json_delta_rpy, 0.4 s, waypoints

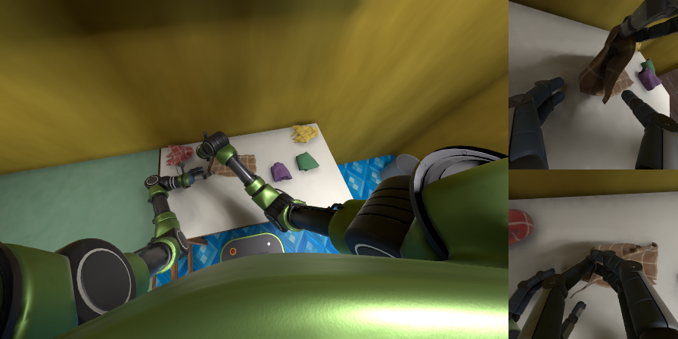R 584 96 126, 43 -14 -89, -2 -99 14, 0, tips 0 -6 146, 12 5 147, -12 4 148. L 529 162 55, 46 -77 -45, -56 -64 52, 84, tips 0 51 145, 12 -50 147, -12 -50 147. Base. Head -11 63. Camera 96 -10 853, 44 -9 -89, -19 -98 0

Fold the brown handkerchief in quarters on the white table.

{"right": {"position": {"x": -0.3, "y": -0.2, "z": 0.2}, "thumb": {"thumb_x": 0.0, "thumb_y": 13.1, "thumb_z": -6.5}, "index": {"index_x": 0.0, "index_y": -10.4, "index_z": -4.6}, "middle": {"middle_x": 0.0, "middle_y": -10.9, "middle_z": -4.9}}, "left": {"position": {"x": 1.0, "y": -7.3, "z": -1.9}, "rotation": {"roll": 0.0, "pitch": -0.4, "yaw": -0.4}, "grip": 0.67, "thumb": {"thumb_x": 0.0, "thumb_y": 0.3, "thumb_z": 0.0}, "index": {"index_x": 0.0, "index_y": -0.4, "index_z": 0.0}, "middle": {"middle_x": 0.0, "middle_y": -0.4, "middle_z": 0.0}}, "head": {"pan": -0.1, "tilt": 0.0}}
